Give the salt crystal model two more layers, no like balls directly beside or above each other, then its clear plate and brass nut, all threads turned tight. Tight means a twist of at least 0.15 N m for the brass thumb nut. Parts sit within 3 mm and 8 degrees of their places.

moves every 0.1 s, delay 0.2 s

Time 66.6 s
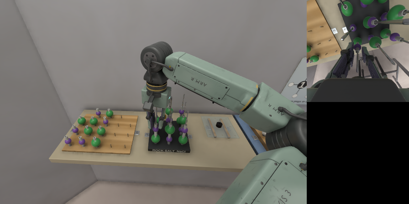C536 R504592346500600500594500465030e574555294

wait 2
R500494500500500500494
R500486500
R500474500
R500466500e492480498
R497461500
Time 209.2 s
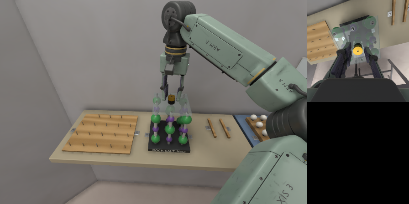C536 R518569359500600500599500488036e569544293

R500500500500462500500
R500501501500484500500
R500500500500517500500
R499500500500543500500
R499500500500556500500e498479487
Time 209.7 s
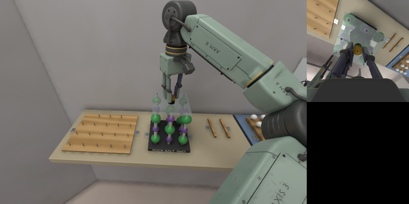C536 R518569359500600500595500532025e569547295

R499500500500558500500
R499500500500559500500
R499500500500559500500
R499500500500559500500e497489493
R499500500500559500500e499498499
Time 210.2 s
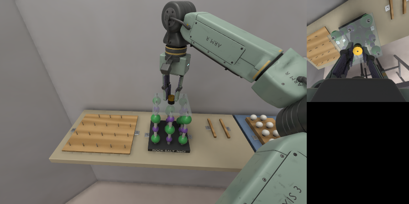C536 R518569359500600500577500436024e568537289

R499500500500559500500e499499500
R499500501500560500500e500501501
R499500501500559500500e500500500
R500500501500560500500e500501501
R500500501500559500500e500501501
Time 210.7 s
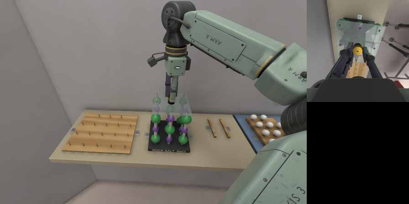C536 R518569359500600500483500401024e567536288

R500500501500558500500e500499500
R500500501500559500500e500501501
R500500501500559500500e500500500
R500500501500560500500e500501500
R500500500500559500500e501501500
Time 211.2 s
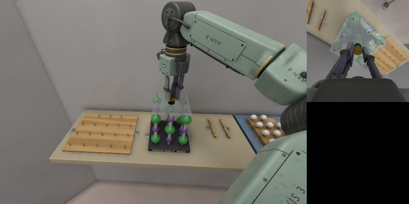C536 R518569359500600499406500465024e567536288

R500500500500559500500e501502501
R500500500500559500500e501502501
R501500500500560500500e501503501
R501500500500560500500e500500499
R500500500500560500500e501501500
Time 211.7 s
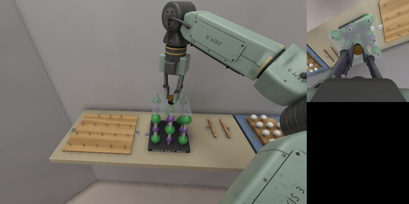C536 R518569359499600500422500563024e568536288

R500500500500559500500e500499500
R500500500500558500500e500500500
R500500499500559500500
R500500499500560500500e495484490
R500500499500556499500e497492495
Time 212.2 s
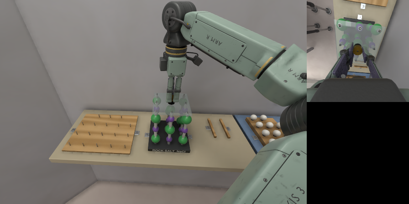C536 R518569359499600500515500599024e567535287

R500500499500535499500
R500500499500514500500
hold
hold
R500500499500496500512
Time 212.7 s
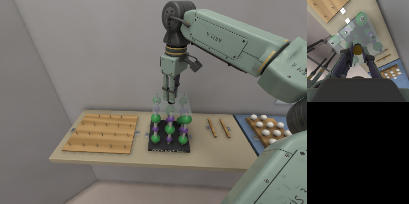C536 R518569359500600501564500577024e567533286

R499500499500490500500e502506505
R500500500500472500500
R500500501500454500500
R500500500500445500500
R499500500500443500500
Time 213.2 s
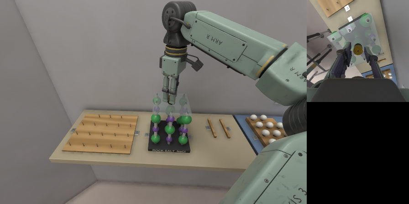C536 R518569359500600500532500595036e568537288

R500500500500443499500e502521515
R500500500500442499500e501511508
R500500500500441500500e500506505
R500500500500442500500e499498500
R500501500500443500500
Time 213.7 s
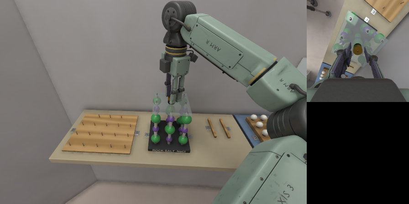C536 R518569359500600500436500577036e569545293

R500500500500442500500e499498500
R500500500500441500500e499498500
R500499500500443500500e499495498
R500500500500442500500e500501501
R500500500500443500500e500500500
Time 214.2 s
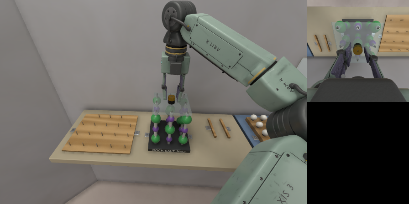C536 R518569359500600500401500485036e569544293

R500501500500441500500e500502502
R500500500500442500500e500499500
R500500500500442500500e500497498
R500500500500442500500e500499499
R500500500500441500500e500501500
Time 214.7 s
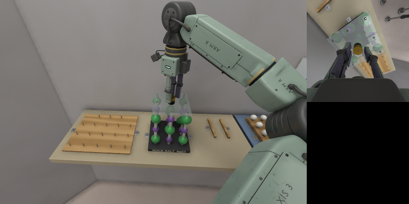C536 R518570359500600500460500408036e569544293

R500500500500441500500e500502501
R500500500500442500500e500500499
R500500500500441500500e500501501
R500500500500441500500e500500500
R500500500500443500500e500501501
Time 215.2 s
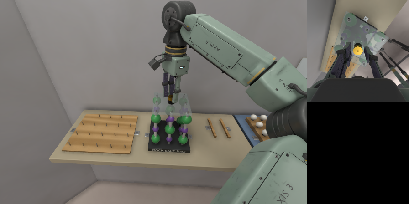C536 R518569359500600500559500419036e569545294

R500500500500443500500e500497498
R500500500500443500500e500501501
R500500500500443500500
R500500500500446500464e500505503
R500500500500461500500e500498498
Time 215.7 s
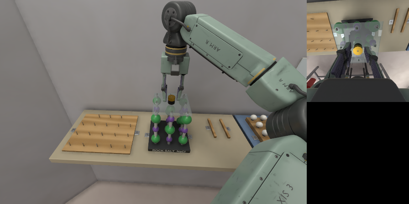C536 R518569359500600500600500507036e569546295

R500500499
R500500500500516500500
R500501500500542500500
R500501500500557500500
R499501500500559500500e496477486
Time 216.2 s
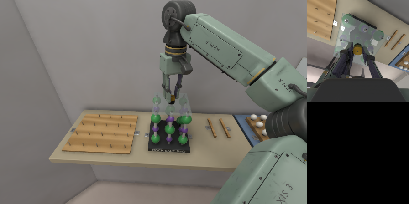C536 R518569359500600500599500515025e569543293

R499501500500558500500
R499501500500559500500e497489493
R499501500500559500500e500501500
R499501500500558500500e500501501
R499501500500559500500e501502502
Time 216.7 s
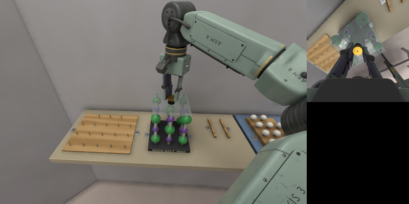C536 R518569359500600500563500423024e567536288

R499501500500558500500e500500500
R499501501500558500500e500501501
R499501501500558500500e500502501
R500501501500559500500e500501500
R500500501500558500500e501503501
